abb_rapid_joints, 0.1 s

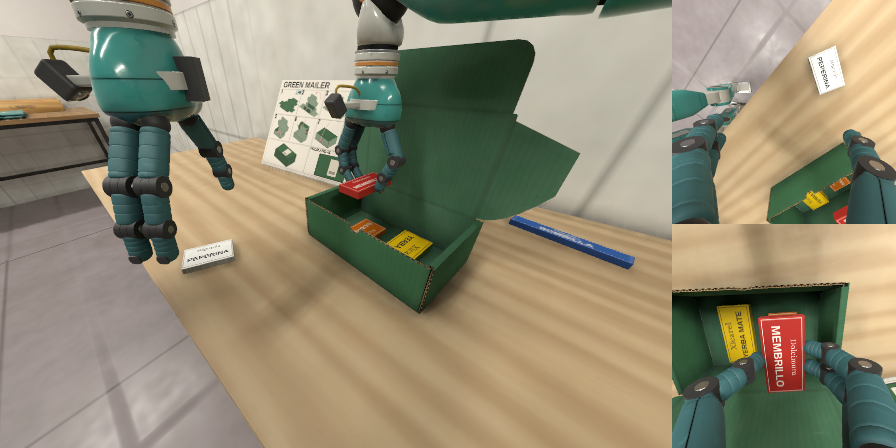R joints 86 26 -62 60 77 -92 7, 566 -53 124, -1 1 -100, 73 68 0, 40, tips 0 -29 145, 12 28 146, -12 28 146. L joints 75 55 -58 112 84 -96 -110, 418 154 152, -1 0 -100, 100 -1 -1, 126, tips 0 75 145, 12 -74 147, -12 -74 147. Torso joints 477. Base. Head 0 33. Camera 197 0 270, 84 0 -55, 0 -100 0
T_ROB_R: MoveAbsJ [86.2,26.1,-61.8,60.5,76.9,-92.4,6.8], vmax, fine, tool0;
T_ROB_R: g_MoveTo 39.6;
T_ROB_R: Set_thumb [0.0,-28.7,144.8];
T_ROB_R: Set_index [11.5,28.0,146.2];
T_ROB_R: Set_middle [-11.5,28.1,146.1];
T_ROB_L: MoveAbsJ [75.2,54.7,-58.0,111.7,84.2,-96.4,-110.0], vmax, fine, tool0;
T_ROB_L: g_MoveTo 126.1;
T_ROB_L: Set_thumb [0.0,75.2,145.2];
T_ROB_L: Set_index [11.5,-73.6,147.0];
T_ROB_L: Set_middle [-11.5,-73.6,147.0];
Set_torso [476.8];
Set_base [0.0,0.0,0.0];
Set_head [0.0,33.0];

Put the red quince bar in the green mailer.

T_ROB_R: MoveAbsJ [86.0,26.3,-61.8,61.0,76.7,-92.2,7.0], vmax, fine, tool0;
T_ROB_R: g_MoveTo 25.1;
T_ROB_R: Set_thumb [0.0,-13.0,140.3];
T_ROB_R: Set_index [11.5,15.2,143.2];
T_ROB_R: Set_middle [-11.5,15.4,143.1];
T_ROB_L: MoveAbsJ [75.1,54.8,-58.0,111.7,84.2,-96.3,-110.1], vmax, fine, tool0;
T_ROB_L: g_MoveTo 126.0;
T_ROB_L: Set_thumb [0.0,75.0,145.2];
T_ROB_L: Set_index [11.5,-74.0,146.9];
T_ROB_L: Set_middle [-11.5,-73.9,146.8];
Set_base [-0.1,-0.2,0.0];
